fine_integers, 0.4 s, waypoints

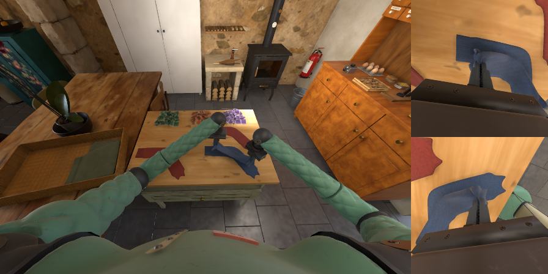R 574 -278 876, 0 0 -100, -85 -52 0, 3. L 695 -71 875, 0 1 -100, -6 -100 -1, 3. Base. Head 0 50. Camera 139 -4 1609, 64 0 -77, 0 -100 0
57357,-27787,87588,-27375,15383,8,300,69484,-7088,87451,-31342,870,-52,313,0,0,0,-15,8715

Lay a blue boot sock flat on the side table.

56421,-27282,85649,-27372,15389,52,52,68811,-6310,85537,-31325,886,-18,104,-7,-3,-2,-20,8717
